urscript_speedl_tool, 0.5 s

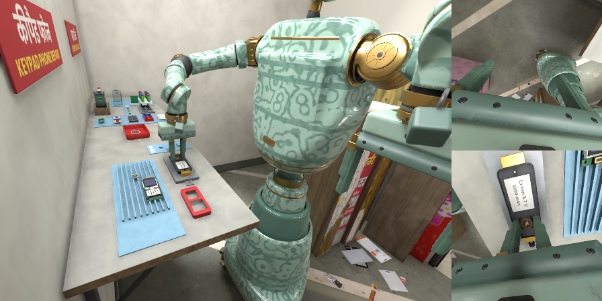R -139 341 642, 0 100 0, -87 0 -50, 23. L 228 176 220, 0 100 0, -51 0 86, 110. Base. Camera 373, 3 43 90, 100 -8 0

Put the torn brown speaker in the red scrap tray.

speedl(in_tool([0.000, 0.001, 0.000, 0.00, 0.00, 0.00]), a=5) # right
rq_move(215) # right
speedl(in_tool([0.000, 0.000, 0.000, 0.00, 0.00, 0.00]), a=5) # left
rq_move(0) # left
set_base([0.000, 0.000, 0.000])
